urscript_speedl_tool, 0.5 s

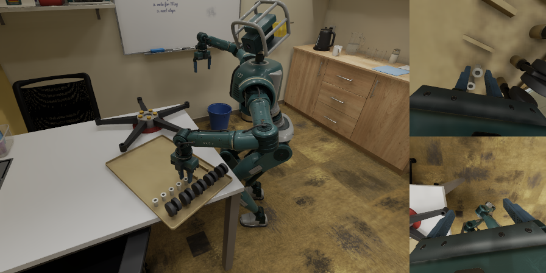R -21 501 1600, -1 100 0, 77 1 63, 110. L -87 692 707, 0 100 1, 84 1 -54, 33. Base. Camera 733, 0 56 83, 100 1 0

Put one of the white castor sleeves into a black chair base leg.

speedl(in_tool([0.000, 0.000, 0.000, 0.00, 0.00, 0.00]), a=5) # right
rq_move(0) # right
speedl(in_tool([0.000, 0.000, 0.001, 0.00, 0.00, 0.00]), a=5) # left
rq_move(214) # left
set_base([0.000, 0.000, 0.000])
